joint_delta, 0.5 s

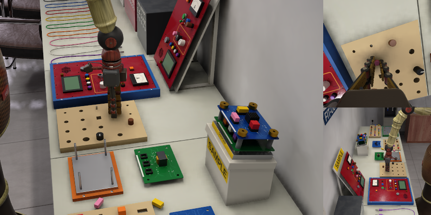R joints -8 42 33 92 -1 14 9, 545 72 860, 0 0 -100, 0 -100 0, 14. Torso joints 414. Base. Camera 736 -1279 1744, -2 84 -54, 100 3 1

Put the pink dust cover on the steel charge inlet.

R469440494540499525532486 B500500500
